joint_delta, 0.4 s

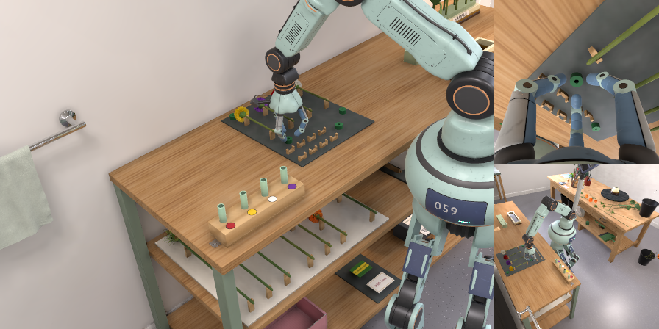R joints 93 47 99 13 36 76, -60 -526 39, -1 0 -100, -100 -1 1, 37, tips 0 -27 146, 23 13 146, -23 13 146. Torso joints 273. Base. Camera 1223 197 1001, -67 -46 -59, -51 86 -10

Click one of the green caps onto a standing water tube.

R497519498505483496499t500499500i500500500m501500500 B500500500
